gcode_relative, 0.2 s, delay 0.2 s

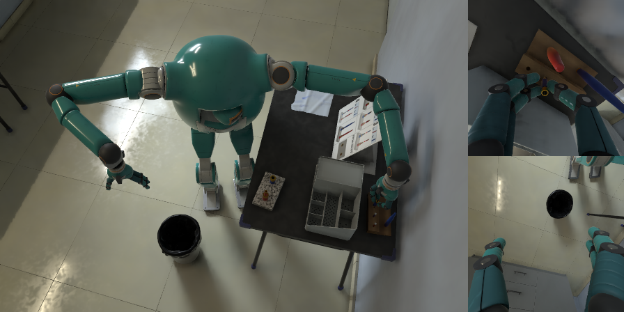R 335 -381 831, 0 0 -100, 0 100 0, 126, tips 0 -75 146, 12 74 147, -12 74 147. L 488 562 802, 0 0 -100, 97 25 0, 8, tips 0 10 145, 12 -18 147, -12 -13 146. Base. Camera 1070 -6 2178, -52 3 -85, 9 100 -2

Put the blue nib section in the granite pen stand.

T2 G91 G1 X0.0 Y-0.3 Z1.4 A0.0 B0.0 C0.0 S0.0
